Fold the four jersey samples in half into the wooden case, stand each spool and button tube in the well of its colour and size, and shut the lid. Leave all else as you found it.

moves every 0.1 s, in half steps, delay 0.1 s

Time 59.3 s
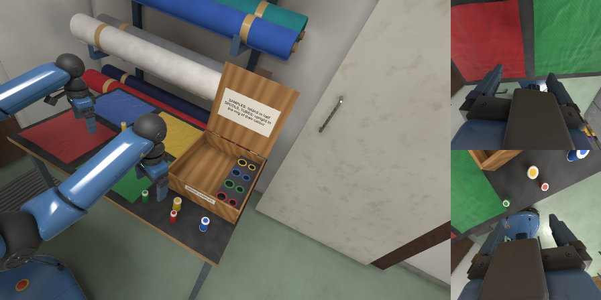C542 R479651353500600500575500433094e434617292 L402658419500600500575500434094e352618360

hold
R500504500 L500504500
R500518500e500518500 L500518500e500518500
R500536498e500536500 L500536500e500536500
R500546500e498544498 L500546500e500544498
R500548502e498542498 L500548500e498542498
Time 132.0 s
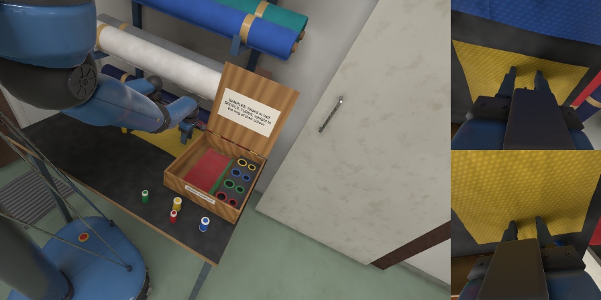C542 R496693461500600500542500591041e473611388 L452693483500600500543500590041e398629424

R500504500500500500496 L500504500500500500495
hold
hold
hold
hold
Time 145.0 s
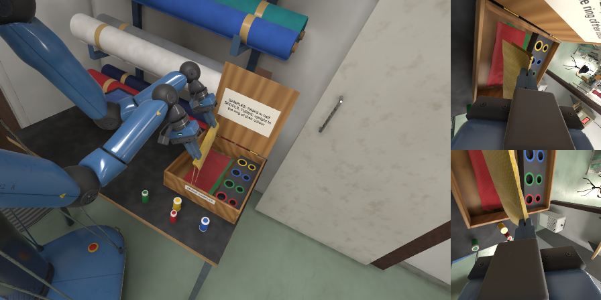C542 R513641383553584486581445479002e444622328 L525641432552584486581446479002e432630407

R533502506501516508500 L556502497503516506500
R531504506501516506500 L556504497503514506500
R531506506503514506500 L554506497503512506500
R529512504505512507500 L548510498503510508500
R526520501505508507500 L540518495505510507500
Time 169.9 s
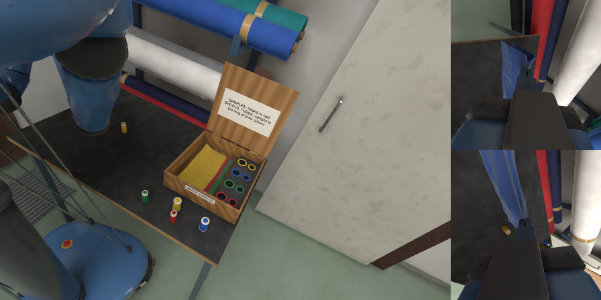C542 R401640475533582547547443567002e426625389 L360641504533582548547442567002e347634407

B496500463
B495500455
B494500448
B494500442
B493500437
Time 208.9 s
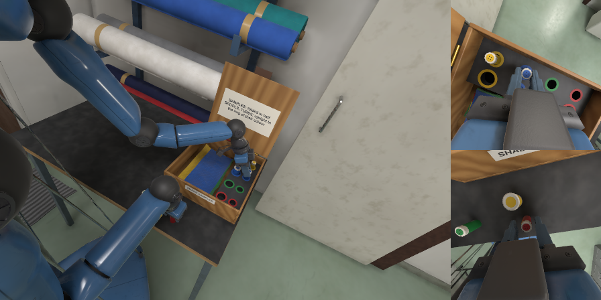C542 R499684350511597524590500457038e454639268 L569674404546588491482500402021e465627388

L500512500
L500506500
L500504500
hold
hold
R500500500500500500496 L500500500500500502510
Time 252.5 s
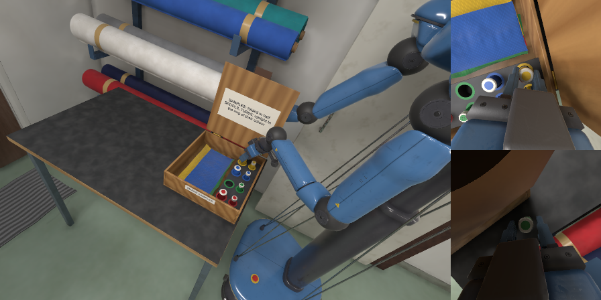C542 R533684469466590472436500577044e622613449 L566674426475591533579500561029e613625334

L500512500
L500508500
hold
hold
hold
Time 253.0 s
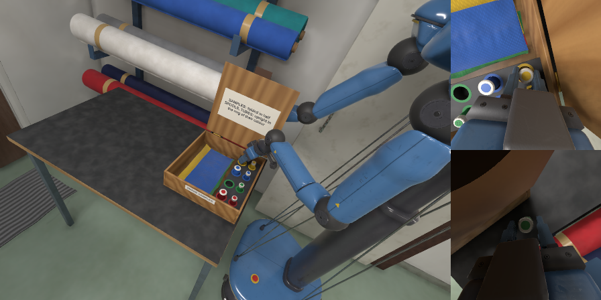C542 R533684468466590472436500577044e622613449 L566677426475591533579500561029e613625334

R500498500500500500496 L500500500500500500510
L500500500500500500509
R500500500
hold
R500500500500500500496
hold
R500498500500500500496
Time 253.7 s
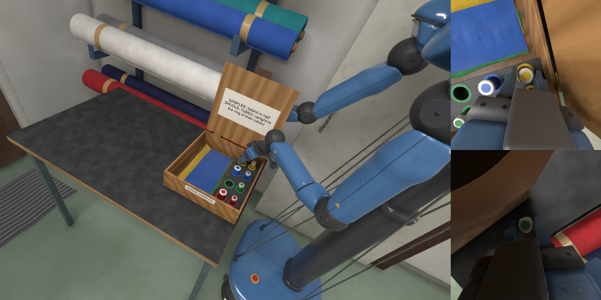C542 R533684469466590472436500577036e622613449 L566677426475591533579500561038e613625334

hold
R500500500500500500496
hold
R502500500500500500496
hold
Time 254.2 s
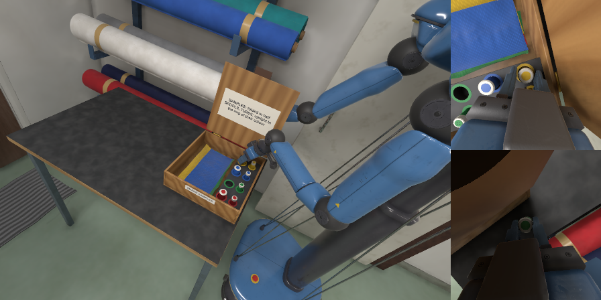C542 R533684469466590472436500577029e621613449 L566677426475591533579500561038e613625334

hold
hold
R500496498 L500494500
R502492498 L500490500
R506486497 L500482500
R515482494 L500472498
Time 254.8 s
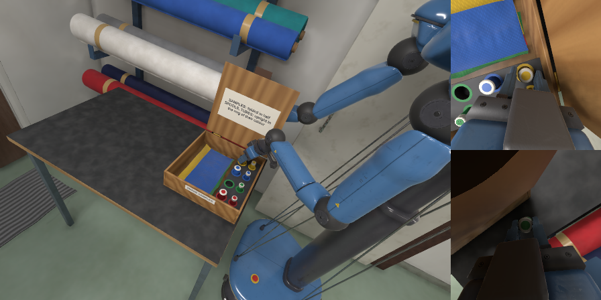C542 R533684468466590472437500577029e622613449 L566676426475591533579500561038e613625334

R532482486 L495464495
R550486480500502500500 L490460487500498502500
R563490474 L479458480502496504500
R575492470500504500500 L470458472504494503497
R579492468 L461460465504494503500
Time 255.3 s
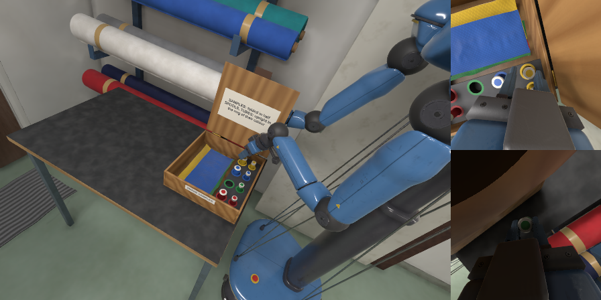C542 R544680464466590473437500578029e634619443 L563666423473590533578500562038e613625333

R580494466498504500500 L455462463505494505500
R582494465498504500500 L451462464505492507500
R582492465500504500500 L449460464503490508500
R582490463500506500500 L449460466503490508500
R584490463500508498500 L447462466505490509500
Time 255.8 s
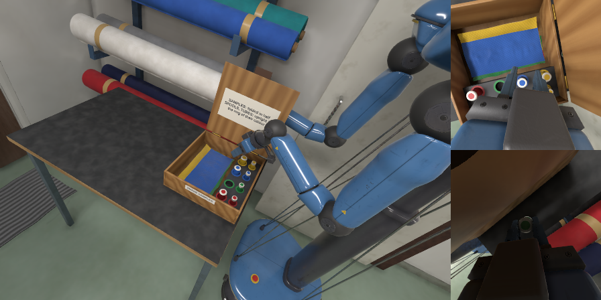C542 R566677455464590475441499581029e657625431 L550655414467587535574501567035e615625330

R584486463500512498500 L445462467505492509500
R580480464500514500500 L447460466503492510500
R578474462500518500500 L447460466503490510500
R576470460498522500500 L446462469503490510500
R572466461498524500500 L446462469503492510500
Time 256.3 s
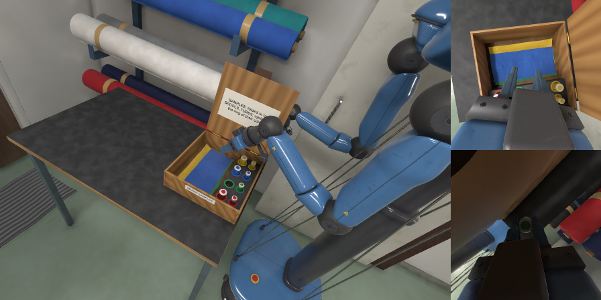C542 R589672444462590479452499588029e681623417 L535644404457583536568504574035e614625331

R565466459500524500500 L447460466503492510497
R548468452500524500500 L447460466503490510497
R531470444500524500500 L448462468503490510500
R509474440500522500500 L452466472503492510500
R488478439498522500500 L454468474503494508500
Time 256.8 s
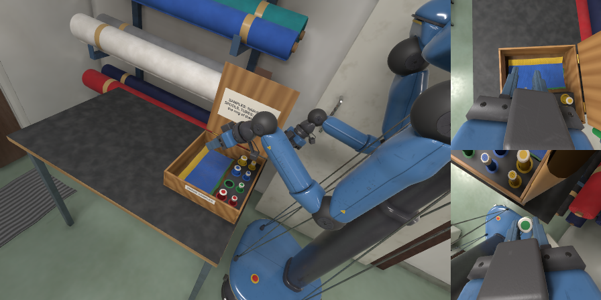C542 R605663431458590489473499596029e706614415 L521634395447577535561506579032e610625334

R474482439498520500500 L457470475503494508500
R457484435498518500500 L461472477503494508500
R444488437498516500500 L467478480501494506500
R432494444500514500500 L478486485501496504500
R423496451500510500500 L489492491
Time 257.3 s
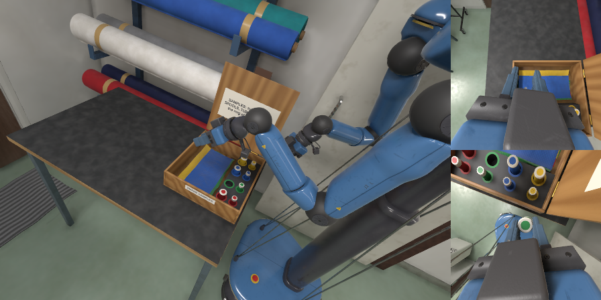C542 R596658414456590496491500600029e697618437 L509626389439572533556508583032e605625336

R418498456500508500500 L496494497
R416500460500506500500 L500498500
R416502460498506500500
R421502462498506500500
R423502463500504500500
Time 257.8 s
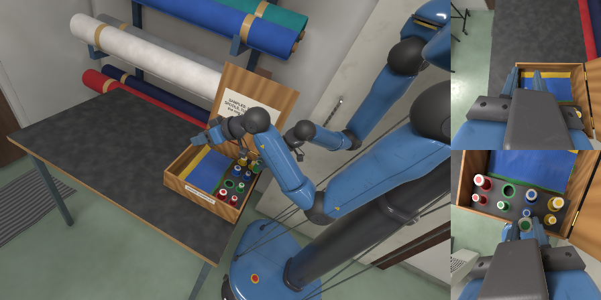C542 R573658402456590500500500600029e670625430 L508625388439572533555509583032e604625336

R429506467500504500500
R438508472500504500500
R449512476
R461518481500502502500
R474522487
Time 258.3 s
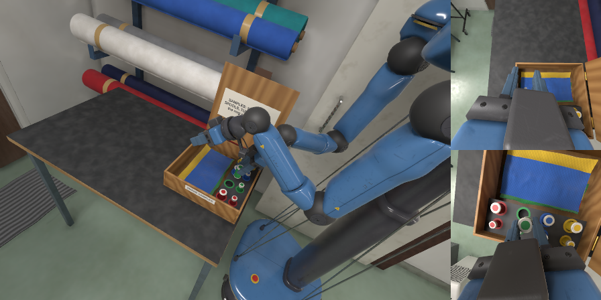C542 R554661393457590502503500600029e651625423 L508625388439572533555509583032e604625336

R485526492
R494528497
R498526498
R500520500
R500514500
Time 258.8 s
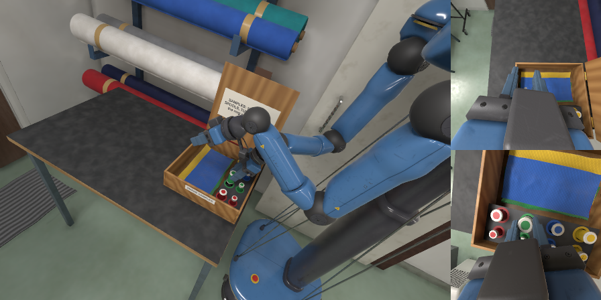C542 R550668391456590502504499600029e648624421 L508625388439572533555509583032e604625336

R500508500
hold
hold
R500498500
hold
R500498500
hold
R500498500
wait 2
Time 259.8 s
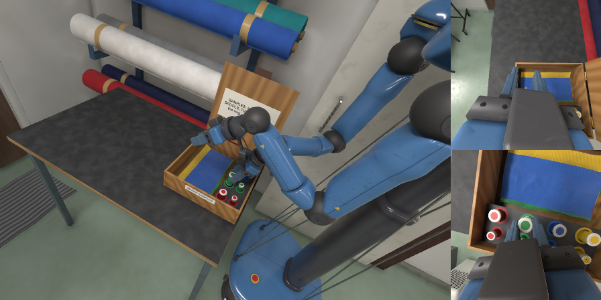C542 R550670391456590502504500600029e649624421 L508625388439572533555509583032e604625336

hold
R500500500
R500502500
R500504500
R500506500
R500508500
R502510500
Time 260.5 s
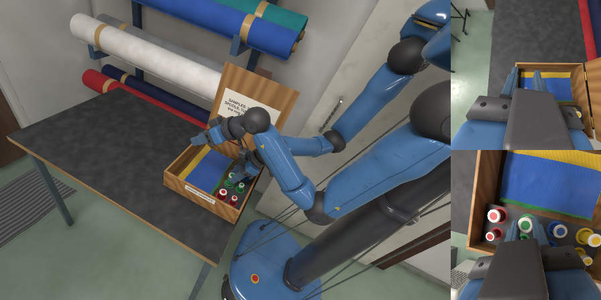C542 R549671391456590502504500600029e648624421 L508625388439572533555509583032e604625336

R502508502
R500506500
R500502500
hold
hold
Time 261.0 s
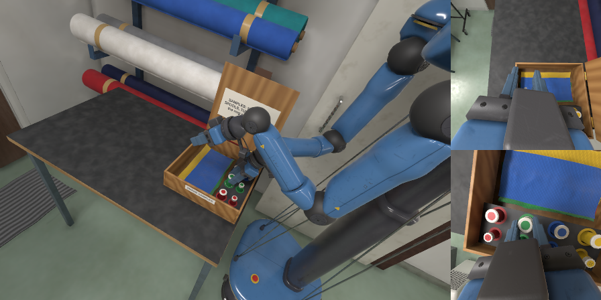C542 R550673391456590502504500600029e649624421 L508625388439572533555509583032e604625336

hold
R500504500
R500508500
R500510500
R502514500
R502516500
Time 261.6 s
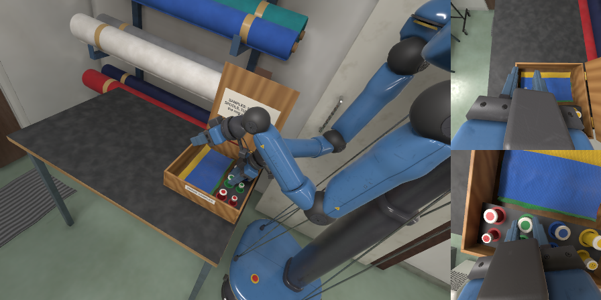C542 R549675391456590502504500600029e649624421 L508625388439572533555509583032e604625336

R500512500
R500506500
R500504500
hold
hold
R500502500500500498510
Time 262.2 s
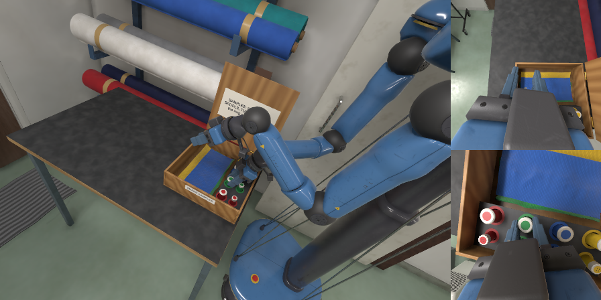C542 R550677391456590502504500600029e649624421 L508625388439572533555509583032e604625336

R500502500500500498509
hold
hold
hold
hold
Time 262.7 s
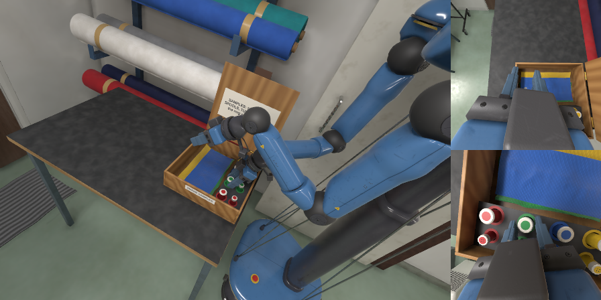C542 R549677391457590502504500600038e649624421 L508625388439572533555509583032e604625336

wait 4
R502494500 L500494500
R502482500e502482502 L500482500e500482500
R500468500e502464502 L500466500e502464500
R500462500e500458500 L500462500e504458499
R502468500e502466500 L502470500e502466500
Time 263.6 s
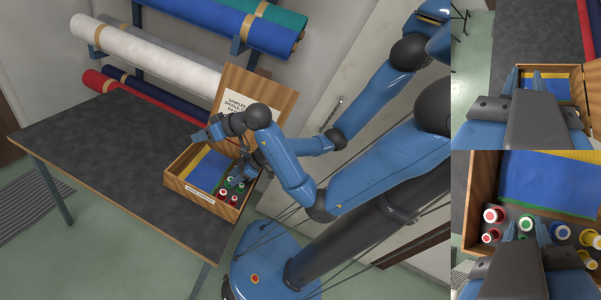C542 R549673391456590502504500600038e649620421 L508620388439572533555509583032e604621337

R500482500e502482500 L502482500e502482500
hold
hold
hold
hold
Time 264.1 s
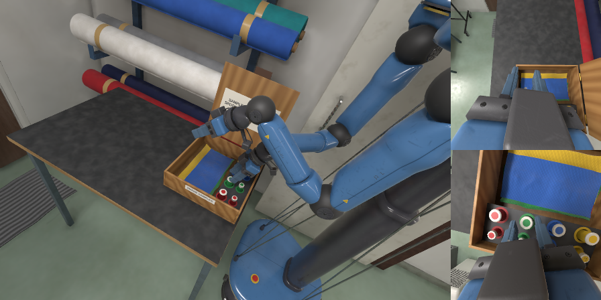C542 R550669391457590502504500600038e649616421 L508616388439572533555509583032e604616336

R506496503
R511492505
R519486510 L504496503
R528480515498498502503 L509492511500498502500
R541478521 L517484520501498504500
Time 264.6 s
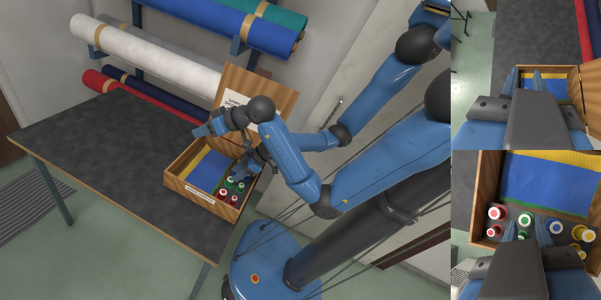C542 R552667392457590502504500600038e651616422 L508616388439572533555509583032e604616337

R556480527500496500505 L524476529501498506500
R569484532500496498500 L531470538503498506500
R577488535500496498506 L538468542503498506500
R581492534 L542464545503498506500
R583494536502496498500 L544464547501498506500
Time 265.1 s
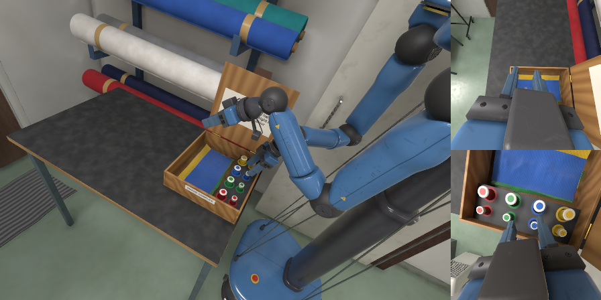C542 R568662400457590500501501600045e668617429 L515609396434568533553510584032e605616338

R585494536 L548464548501496506500
R585496538500496498505 L555466550501496506500
R584496540500496498500 L559466551501498506500
R580496542499496496500 L559464551501498506500
R573496549499496496500 L559462551501498506500
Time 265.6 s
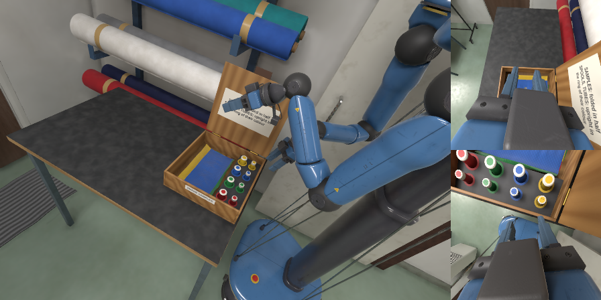C542 R592661410458591499497500600050e692612438 L530600410430564531549512586032e606616343

R566498558501496496505 L559464551501498506500
R555498566501496496500 L557466549501498506500
R547500571501496496500 L554468548
R541500567501496496500 L550470542501500504500
R536500562501496496500 L543474539501498504500
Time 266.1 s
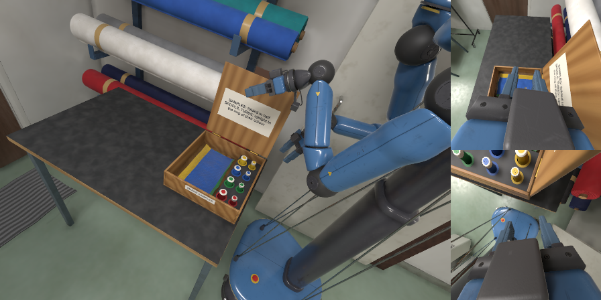C542 R609660427462592497493500600055e712603426 L546590424426560530547514587032e607614355

R534500560501496496505 L543476539501498504500
R534500560501496496500 L546478543501498504500
R529500553 L537486536
R516500532 L518494518
hold
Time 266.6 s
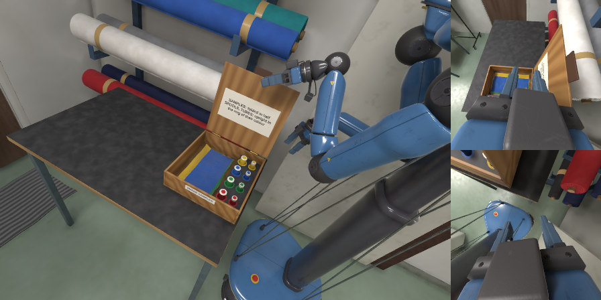C542 R619660443464593496490500599060e703601396 L559584434423557529545516588032e610610365

hold
hold
L500500500
hold
L498500502 B499500499
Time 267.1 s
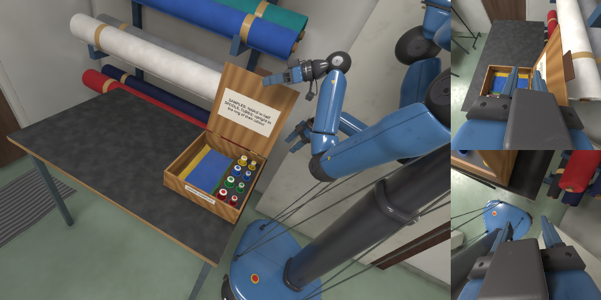C542 R620660444465593496490500599060e701602395 L559583435423557529545516588032e610610365

L496500501 B498501498
R502500500 L494498501500498500500 B497503496
L492498499 B497504495
L488498500500496500500 B496504494
L486498502500496500500 B494504493
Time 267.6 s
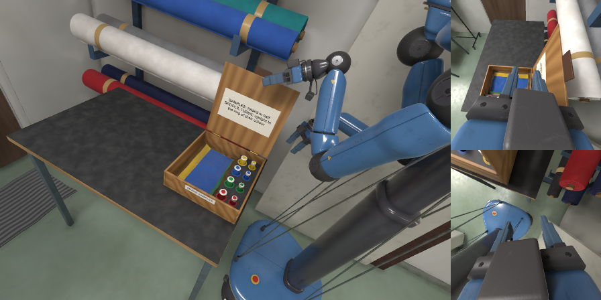C542 R621660443465593497491500600060e702602393 L559583435423557529545516588032e610610365

L484500504500496500500 B493505491
L484500504500496500500 B493506490
L484498502500496500500 B492507489
L480498503500496500500 B491508488
L476500503500494500500 B490509487
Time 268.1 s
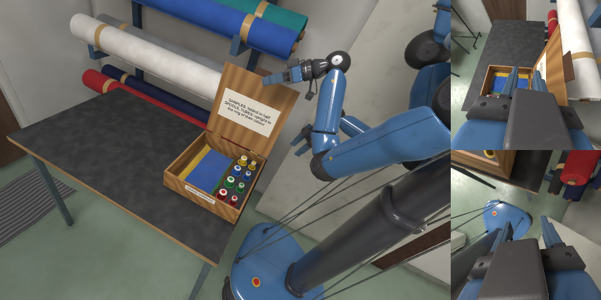C542 R626660439465593498495500600060e705602387 L559583435423557529545516588032e610609365

L476500503500494500500 B490509486
L476500503500494500500 B489509485
L474500505500494500500 B489509484
L474498505500494500500 B488510484
L472498506500494500500 B488510484
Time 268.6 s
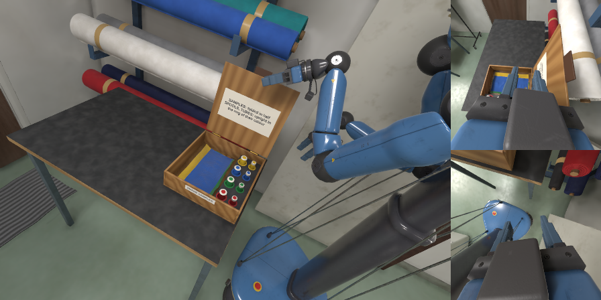C542 R633660434464593500500500600060e709602377 L559584435423557528544516588032e610607363

L472498506500494500500 B488511484
L472500504500492500500 B488511483
L470500504500492500500 B487511483
L470500506500494500500 B487510483
L472500506500494500500 B488510483
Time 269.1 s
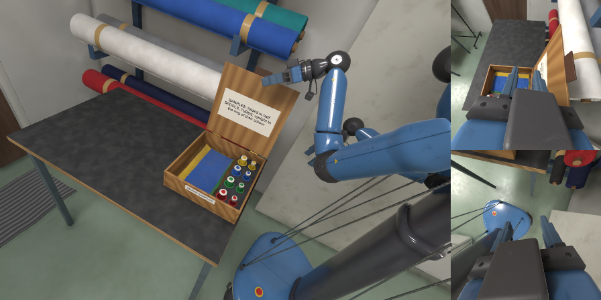C542 R641660426465593502507500600060e712602365 L558583435423557528544516588032e610605361

L474500505500494500500 B488510483
L472498506500494502500 B488510484
L472498506500494500500 B489510485
L474500503502494500500 B489510485
L474500503500494500500 B489509485
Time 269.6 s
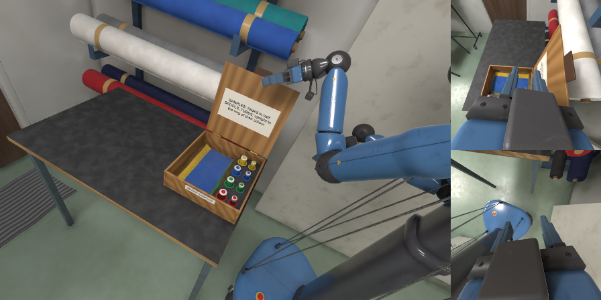C542 R647660419465593505513500599060e715602353 L558583435423557528544516588032e610603359

L476498505500494500500 B490508486
L481498506500494500500 B491508488
L482502504500496500500 B492508489
L482500502500496500500 B492507489
L482500502500496500500 B493506490
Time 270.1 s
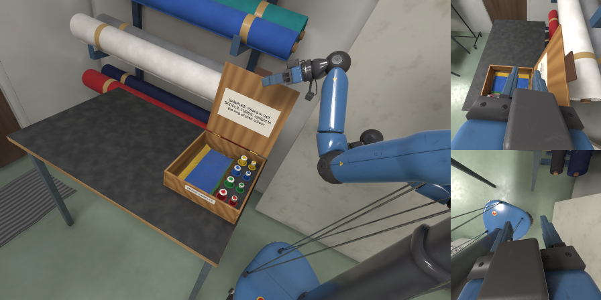C542 R653660413465593506518500598060e717602343 L558583434423557528544516588032e610602357

L486500504500496500500 B494505492
L488500503 B495504493
L490500503500498500500 B496503494
L494500503 B497503496
L496500502 B498502497
